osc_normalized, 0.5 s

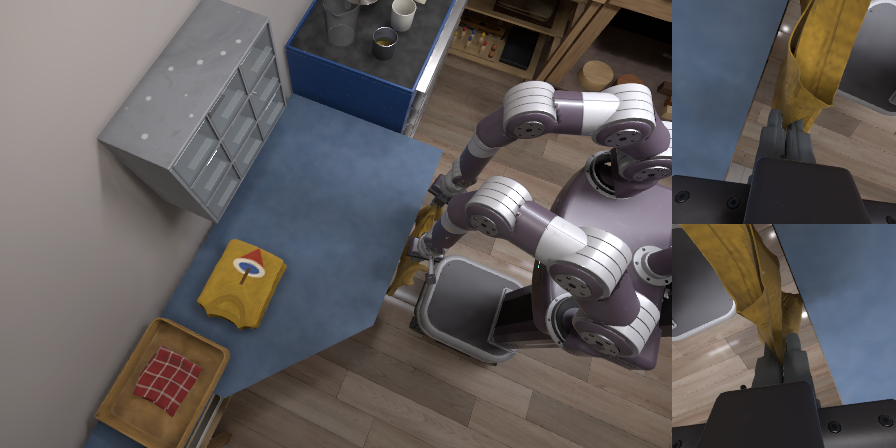R 391 -97 852, 7 2 -100, 97 -21 7, 6. L 386 93 850, 6 -2 -100, -98 -21 -6, 6. Base. Camera 496 451 1957, 14 -30 -94, -91 -42 0

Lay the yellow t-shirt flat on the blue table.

[0.042, -0.006, -0.127, -0.018, 0.047, 0.084, 0.88, 0.044, 0.010, -0.127, 0.023, 0.050, -0.076, 0.93, 0.000, 0.000, 0.000]
